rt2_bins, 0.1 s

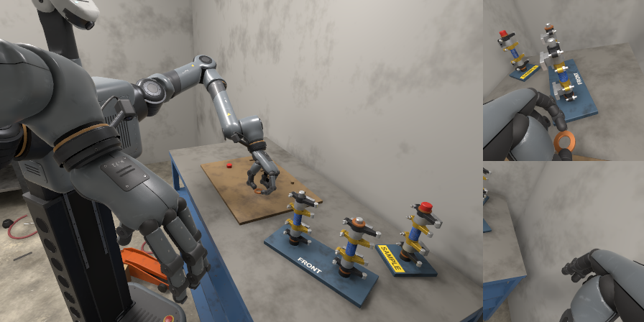R 547 -258 332, 0 0 -100, 100 0 0, 96, tips 17 -13 122, 29 106 123, 6 107 125, -18 107 121. L 485 262 108, -11 -32 -94, -99 14 7, 12, tips 17 -26 108, 26 -65 109, 6 -44 66, -13 -40 58. Base. Camera 743 -440 586, -38 81 -44, 90 44 3

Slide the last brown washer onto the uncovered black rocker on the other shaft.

0 128 128 128 128 128 128 0 128 128 128 128 128 128 128 128 128 128 128 128 146 123 142 128 128 144 255 128 128 128 128 128 128 128 128 127 128 127 128 128 128 128
